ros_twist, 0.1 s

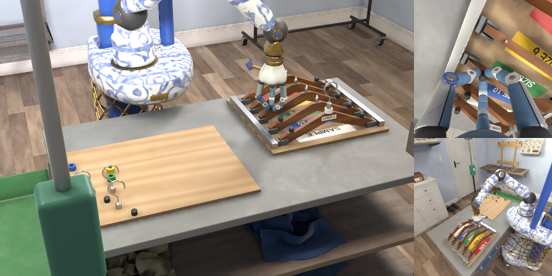R 379 364 65, -1 -1 -100, -1 100 -1, 11, tips 0 -13 146, 11 6 146, -13 8 147. Base. Camera 1873 -360 921, -82 28 -51, 33 94 -2

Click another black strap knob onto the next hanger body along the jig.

twist: {linear: {x: -0.001, y: 0.002, z: -0.009}, angular: {x: 0.00, y: 0.00, z: 0.00}}
gripper: {position: 0.011}
thumb: {thumb_x: 0.000, thumb_y: -0.011, thumb_z: 0.010}
index: {index_x: 0.021, index_y: 0.001, index_z: 0.001}
middle: {middle_x: -0.021, middle_y: 0.001, middle_z: 0.001}
cmd_vel: {linear: {x: 0.000, y: 0.000}, angular: {z: 0.00}}
